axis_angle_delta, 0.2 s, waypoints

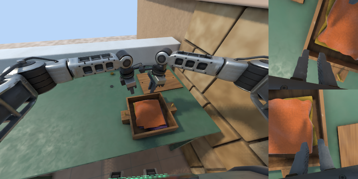R 472 -129 147, -3 14 -99, 97 23 0, 18. L 471 -13 147, 3 -14 -99, -97 -23 0, 18. Base. Head -4 48. Camera 118 -6 547, 67 -4 -74, -6 -100 0

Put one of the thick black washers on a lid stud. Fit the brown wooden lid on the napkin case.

right position: 0.0 0.1 0.0; rotation: -0.62 0.78 0.08 0.2
left position: 0.0 0.1 0.0; rotation: -0.70 0.68 -0.22 0.1
base: 3.4 0.1 5.0
head: 0.1 0.0
